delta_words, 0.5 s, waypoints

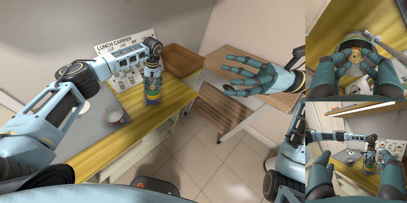R 228 212 272, -95 7 32, 32 3 95, 112, tips 19 -66 131, 19 66 131, -19 66 131, -19 -66 131. L -1 451 473, 0 100 0, -100 0 9, 20, tips 19 18 131, 19 -18 131, -19 -18 131, -19 18 131. Base. Camera 565, 0 78 62, 100 0 0

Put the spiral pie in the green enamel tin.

R right 0 tipaway 0 L up 8 open 9t500504500i500495500m500495500r500505500 B500500500
